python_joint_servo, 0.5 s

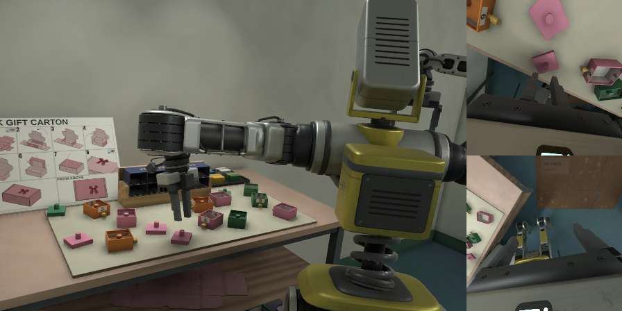R joints 148 45 -116 107 -48 97 -125, 352 -197 342, 0 0 -100, 0 -100 0, 110. L joints 80 132 -93 129 -81 86 -129, 119 452 84, -14 -20 -97, 83 -56 0, 25. Torso joints 366. Base. Camera -832 280 490, 97 5 -23, 7 -99 9
right.servo_j([2.583, 0.788, -2.031, 1.864, -0.843, 1.687, -2.186])
right.gripper.move(0.110)
left.servo_j([1.388, 2.307, -1.629, 2.249, -1.406, 1.494, -2.258])
left.gripper.move(0.025)
torso.move(0.366)
base.move(0.000, 0.000, 0.000)

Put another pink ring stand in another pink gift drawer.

left.servo_j([1.375, 2.275, -1.729, 2.232, -1.466, 1.400, -2.258])
